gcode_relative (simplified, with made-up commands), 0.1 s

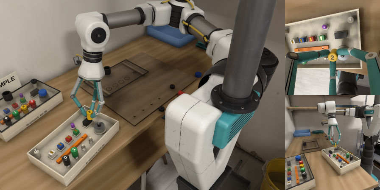R 440 64 112, -2 23 -97, -45 -87 -20, 18, tips 0 -14 199, 15 8 199, -13 8 199. Base. Camera -127 376 711, 54 -55 -64, -71 -70 0

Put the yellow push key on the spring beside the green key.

G91 G1 X-10.0 Y15.2 Z-4.9 A0.3 B-0.1 C1.5 S2.6
M100 (index) 0.1 1.0 0.1
